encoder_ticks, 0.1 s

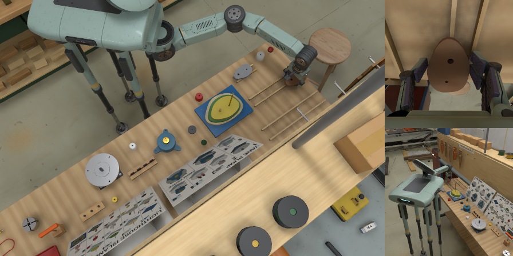R joints -30 103 91 63 85 94 99, 887 5 45, 9 10 -99, -74 67 0, 78. Torso joints 606. Base. Camera 497 -793 1412, -4 31 -95, 99 17 1
1703,3225,3082,2763,3018,3119,3179,78,606,0,0,2048

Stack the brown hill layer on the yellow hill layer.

1706,3253,3068,2745,3002,3148,3183,67,606,0,0,2048
